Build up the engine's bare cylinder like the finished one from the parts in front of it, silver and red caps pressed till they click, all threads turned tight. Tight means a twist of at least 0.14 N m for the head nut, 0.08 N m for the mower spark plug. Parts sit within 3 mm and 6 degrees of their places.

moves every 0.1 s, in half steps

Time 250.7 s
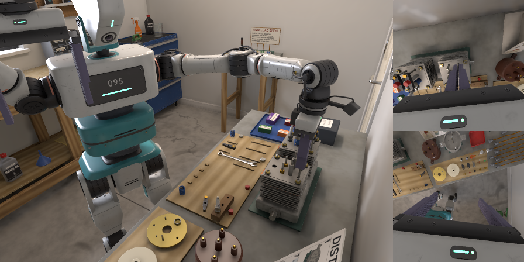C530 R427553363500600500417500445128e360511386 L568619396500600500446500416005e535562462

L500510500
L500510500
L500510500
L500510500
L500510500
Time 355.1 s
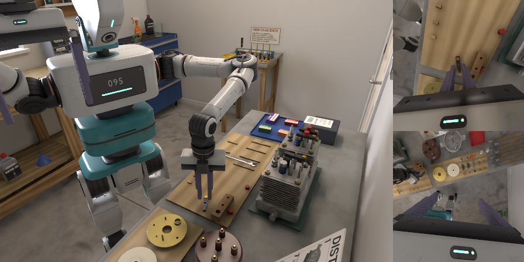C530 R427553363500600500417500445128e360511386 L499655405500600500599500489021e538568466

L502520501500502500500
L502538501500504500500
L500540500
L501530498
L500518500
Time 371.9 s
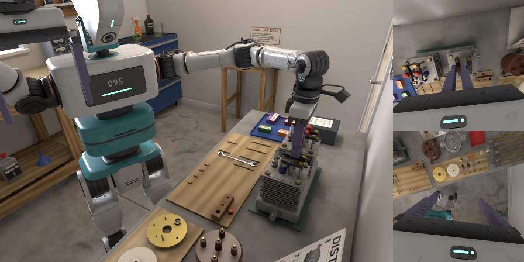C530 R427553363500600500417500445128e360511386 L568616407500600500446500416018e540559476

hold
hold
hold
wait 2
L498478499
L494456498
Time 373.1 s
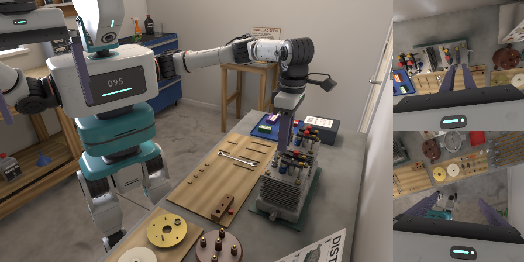C530 R427553363500600500417500445128e360512386 L554609403501600500446500416023e540555476

L403564476e502516494
L406578477e500522487
L413586477
L420594480
L430600483
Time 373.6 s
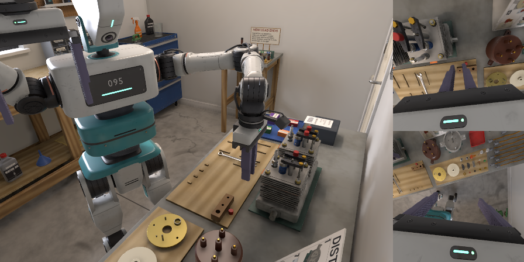C530 R427553363500600500417500445128e360511386 L529630397501600500446500416023e539562471

L443602486
L461598490
L479578494
L492552497
L498526499
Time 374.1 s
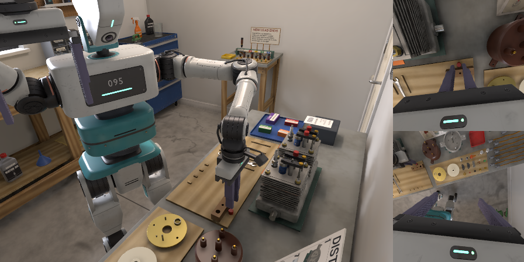C530 R427553363500600500417500445128e360511386 L520653395500600500446500416023e538572466

hold
hold
hold
hold
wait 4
L501514498
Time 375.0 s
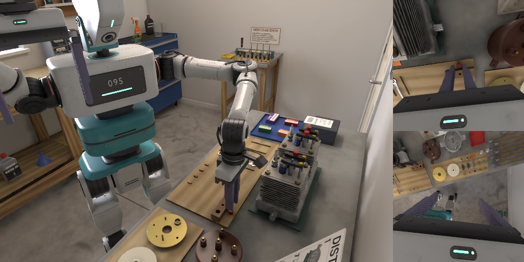C530 R427553363500600500417500445128e360511386 L520654395500600500446500416023e538572467

L501526498
L500534500
L500532500
L500526500
L500518500
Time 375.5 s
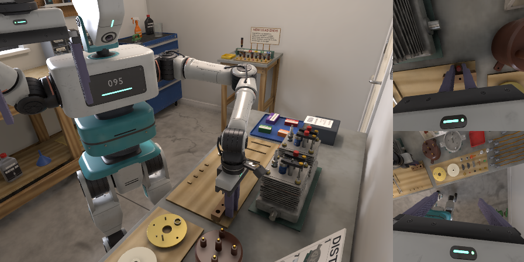C530 R427553363500600500417500445128e360511386 L520662394500600500446500416023e537576466

hold
L500502500
L500500500500500500477
hold
hold
hold
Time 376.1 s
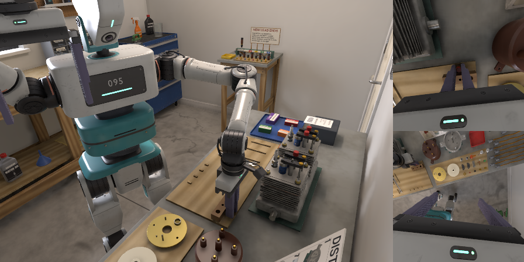C530 R427553363500600500417500445128e360511386 L520663394500600500446500416015e537577465

hold
hold
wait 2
L502474501
L504442499
L517408500
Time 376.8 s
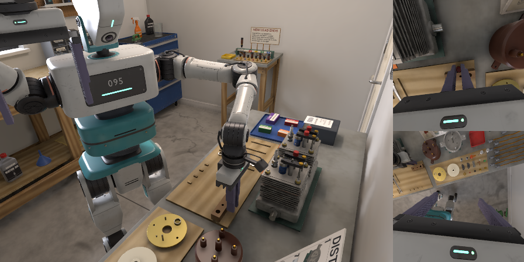C530 R427553363500600500417500445128e360511386 L521655395500600500446500416015e538574466

L531388503e507444517
L551380506502500501500
L568382507
L580392508
L590402509
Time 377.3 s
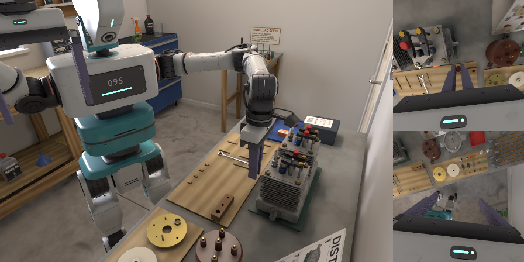C530 R427553363500600500417500445128e360511386 L538623396499600500446500416015e539561471

L600414511
L605426510
L595452509
L576480506
L547510504
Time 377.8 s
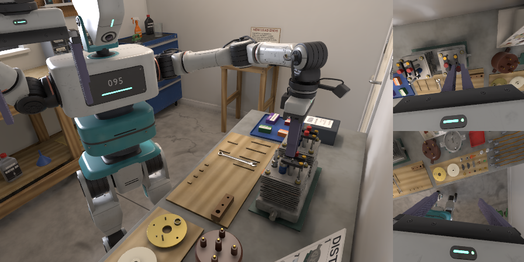C530 R427553363500600500417500445128e360511386 L562609398499600500446500416015e536555468

L521528501
L508522501
hold
hold
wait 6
L498502499
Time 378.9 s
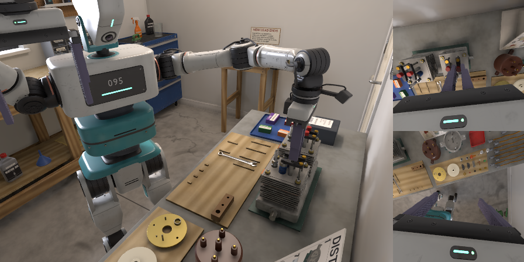C530 R427553363500600500417500445128e360511386 L564613399500600500446500416015e537557468

L498504499
L500506500
L500508500
L500508500
L500508500
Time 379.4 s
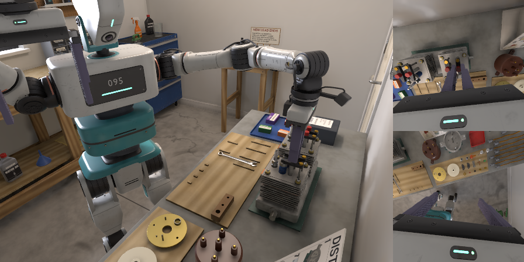C530 R427553363500600500417500445128e360511386 L564615399500600500446500416015e537558468

L500508500
L500508500
L500508500
L500508500
L500512500
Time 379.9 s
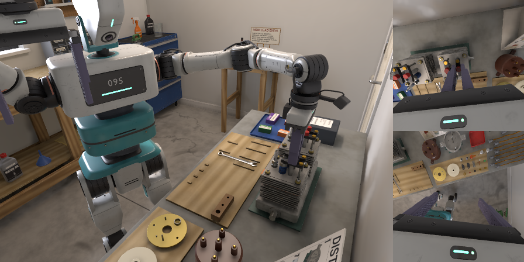C530 R427553363500600500417500445128e360511386 L564616399500600500446500416015e537559468

L500520500
L500526500
L500532500
L500534500
L500536500
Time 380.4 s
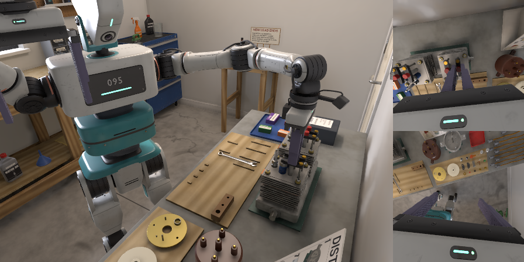C530 R426553363500600500417500445128e360511386 L564617399501600499446500416015e538559469

hold
hold
L500526500
L500516500
L498506499
L498498499
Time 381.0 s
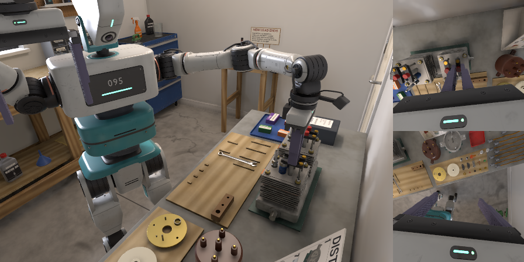C530 R427554363500600500417500445128e360511386 L564617399500600500446500416015e538559469

L498496499
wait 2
L498498499
L498500499500500500510
L498500499500500500508
hold
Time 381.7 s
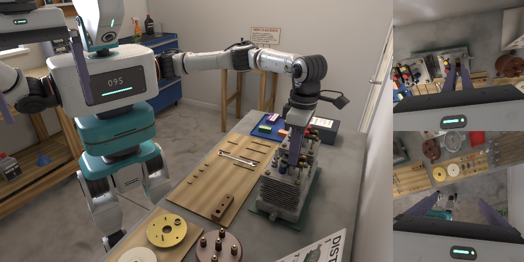C530 R427553363500600500417500445128e360511386 L564617399500600500446500416021e538559469

hold
hold
L502502501
hold
hold
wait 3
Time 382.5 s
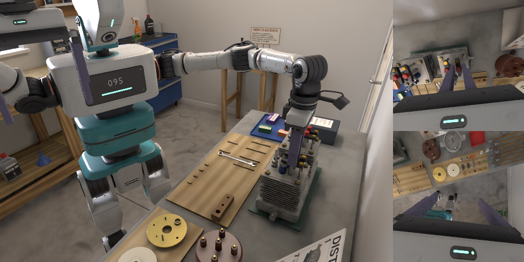C530 R427553363500600500417500445128e360511386 L563617398500600500446500416023e537559469

L500478500
L497454501500500500537
L488432509
L477422522
L459426536e507462541
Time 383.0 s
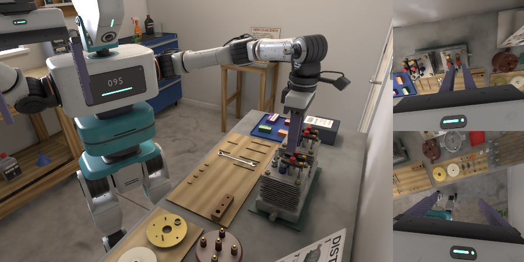C530 R427553363500600500417500445128e360511386 L561603401501600500446500416023e537553470

L444442550e513468558
L437468558
L434494559501500503500
L444522550
L459540536
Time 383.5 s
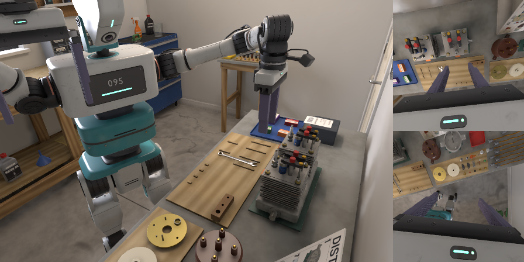C530 R427553363500600500417500445128e360511386 L545597415501600500446500416060e541550487

L478548520
L491542507
L497526501
hold
hold
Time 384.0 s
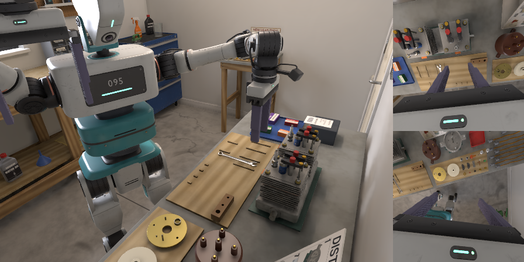C530 R427553363500600500417500445128e360511386 L542605418500600500446500416060e543554491

hold
hold
hold
hold
hold
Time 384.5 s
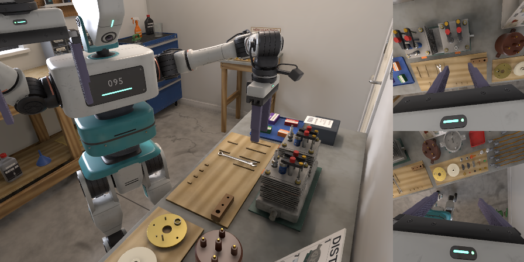C530 R427553363500600500417500445128e360511386 L542605418500600500446500416060e543554491

hold
hold
hold
hold
hold
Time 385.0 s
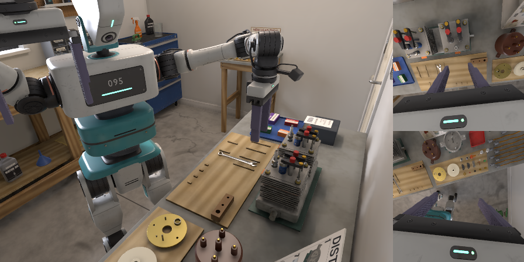C530 R427553363500600500417500445128e360511386 L542605418500600500446500416060e543554491

done
